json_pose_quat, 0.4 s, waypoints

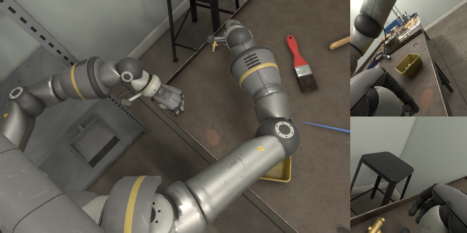R 792 -369 52, 15 25 -96, 97 -24 8, 11, tips 14 23 90, 14 56 92, 5 36 63, -8 34 56, -18 33 51. L 493 -206 121, -16 -15 -98, 44 88 -20, 0, tips 8 -40 102, 16 -36 103, 6 -38 53, -9 -36 47, -18 -35 43. Camera 240 -333 875, 30 17 -94, -1 -98 -18
{"right": {"position": [0.792, -0.369, 0.052], "rotation": [0.055, -0.776, -0.613, -0.138], "gripper": 0.011, "thumb": [0.014, 0.023, 0.090], "index": [0.014, 0.056, 0.092], "middle": [0.005, 0.036, 0.063], "ring": [-0.008, 0.034, 0.056], "little": [-0.018, 0.033, 0.051]}, "left": {"position": [0.493, -0.206, 0.121], "rotation": [0.061, -0.233, -0.966, 0.091], "gripper": 0.000, "thumb": [0.008, -0.040, 0.102], "index": [0.016, -0.036, 0.103], "middle": [0.006, -0.038, 0.053], "ring": [-0.009, -0.036, 0.047], "little": [-0.018, -0.035, 0.043]}}

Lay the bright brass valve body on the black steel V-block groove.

{"right": {"position": [0.789, -0.346, 0.041], "rotation": [0.094, -0.775, -0.612, -0.125], "gripper": 0.010, "middle": [0.005, 0.036, 0.062]}, "left": {"thumb": [0.014, -0.050, 0.098], "index": [0.016, -0.026, 0.098], "little": [-0.018, -0.034, 0.044]}}
